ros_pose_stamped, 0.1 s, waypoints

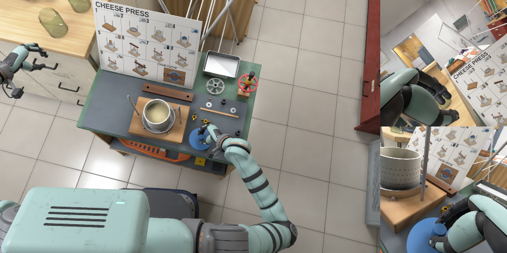R 394 -176 71, -9 53 -85, 99 16 0, 16, tips 13 24 104, 18 53 105, 3 53 105. L 537 331 343, 37 -27 -89, -89 16 -42, 19, tips 13 -23 105, 18 -55 106, 3 -55 105. Base. Camera 132 -151 1069, 29 2 -96, 6 -100 0
right_pose: {position: {x: 0.3942, y: -0.1762, z: 0.0714}, orientation: {x: -0.623, y: -0.732, z: -0.180, w: 0.212}}
right_gripper: {position: 0.0165}
right_thumb: {thumb_x: 0.0128, thumb_y: 0.0238, thumb_z: 0.1040}
right_index: {index_x: 0.0177, index_y: 0.0525, index_z: 0.1052}
right_middle: {middle_x: 0.0034, middle_y: 0.0532, middle_z: 0.1051}
left_pose: {position: {x: 0.5368, y: 0.3312, z: 0.3430}, orientation: {x: -0.607, y: 0.759, z: -0.229, w: 0.060}}
left_gripper: {position: 0.0190}
left_thumb: {thumb_x: 0.0127, thumb_y: -0.0234, thumb_z: 0.1047}
left_index: {index_x: 0.0175, index_y: -0.0546, index_z: 0.1055}
left_middle: {middle_x: 0.0030, middle_y: -0.0554, middle_z: 0.1050}
base: {forward: 0.0000, left: 0.0000, turn_left: 0.000}

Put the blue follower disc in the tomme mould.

right_pose: {position: {x: 0.3810, y: -0.1270, z: 0.1414}, orientation: {x: -0.661, y: -0.699, z: -0.190, w: 0.197}}
right_gripper: {position: 0.0008}
right_thumb: {thumb_x: 0.0138, thumb_y: 0.0359, thumb_z: 0.1010}
right_index: {index_x: 0.0177, index_y: 0.0455, index_z: 0.1032}
right_middle: {middle_x: 0.0034, middle_y: 0.0492, middle_z: 0.1041}
left_pose: {position: {x: 0.5367, y: 0.3322, z: 0.3431}, orientation: {x: -0.608, y: 0.758, z: -0.229, w: 0.061}}
left_thumb: {thumb_x: 0.0126, thumb_y: -0.0232, thumb_z: 0.1046}
left_index: {index_x: 0.0175, index_y: -0.0538, index_z: 0.1046}
left_middle: {middle_x: 0.0031, middle_y: -0.0540, middle_z: 0.1047}
base: {forward: 0.0003, left: 0.0005, turn_left: 0.000}
